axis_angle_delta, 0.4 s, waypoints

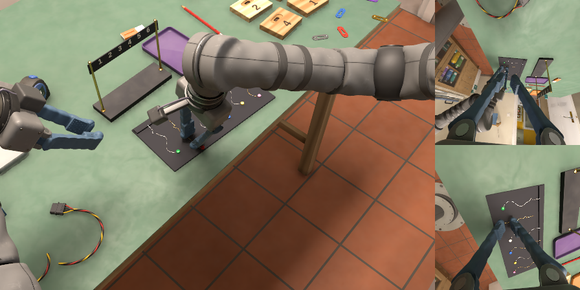R 566 -53 23, 24 -3 -97, 96 -12 24, 13. L 622 132 165, -16 -62 -77, 97 -24 0, 14. Camera 176 349 748, 38 -46 -80, -77 -64 1

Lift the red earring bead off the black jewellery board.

right position: -0.6 0.1 -0.1; rotation: 0.03 -1.00 0.07 0.1
left position: 0.0 0.0 0.0
